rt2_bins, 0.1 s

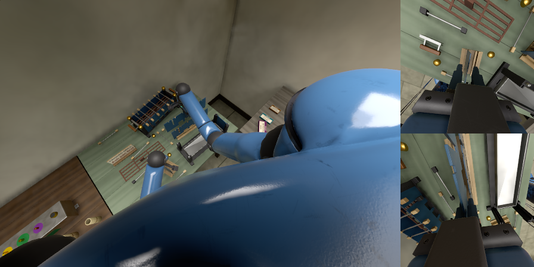R 573 -153 187, 1 0 -100, -97 -24 -1, 7. L 339 110 145, 17 13 -98, 59 -81 -1, 24. Base. Camera 87 -26 930, 39 -18 -90, -42 -91 0

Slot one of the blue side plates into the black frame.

0 110 124 131 129 129 130 255 128 128 128 128 128 128 189 128 128 128
